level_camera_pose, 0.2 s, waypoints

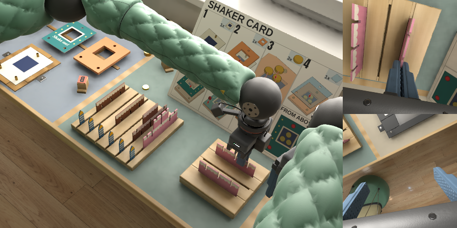R 237 620 365, 0 100 0, 61 0 -79, 110. L 212 840 643, 0 100 0, 64 0 77, 2. Camera 903, 4 73 68, 100 -5 0
R559655341500600500561500421110 L553710411500600500564500577002

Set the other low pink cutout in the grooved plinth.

L553711411500600500564500577000
